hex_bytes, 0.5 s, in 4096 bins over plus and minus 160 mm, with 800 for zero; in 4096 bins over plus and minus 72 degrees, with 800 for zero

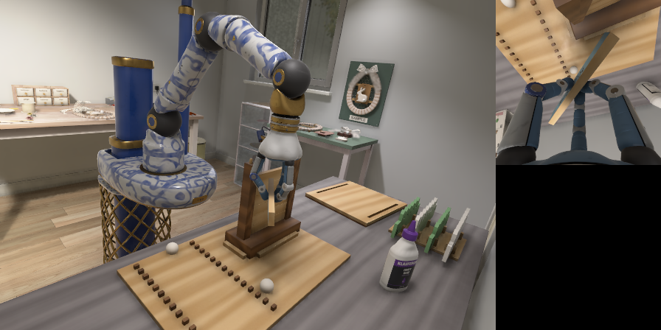R 86 256 580, 0 100 -1, 100 0 -7, 8, tips 0 -17 146, 7 7 143, -7 7 144. Base. Camera 1277, 3 31 95, 99 -11 0

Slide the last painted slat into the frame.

C6387C4D27FB803A79FFF800800800800800800800800800800800800
